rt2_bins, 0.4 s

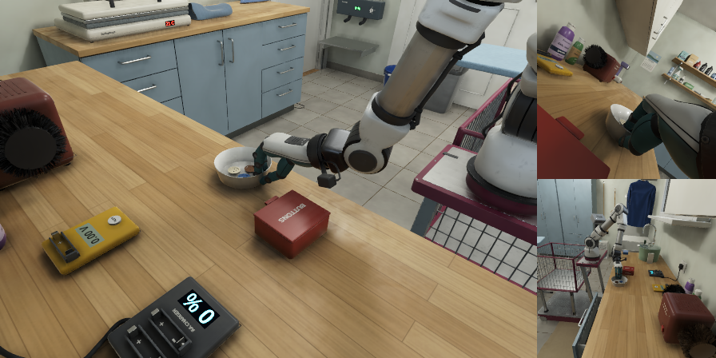R 605 -488 871, 12 -45 -88, 14 -87 47, 0, tips 16 40 124, 21 52 126, 3 54 125, -12 57 121. Camera 1015 -97 1276, -60 -54 -59, -68 73 2

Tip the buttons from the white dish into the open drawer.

0 111 112 148 124 141 148 254 128 128 128 128 128 128 128 128 128 128 128 128
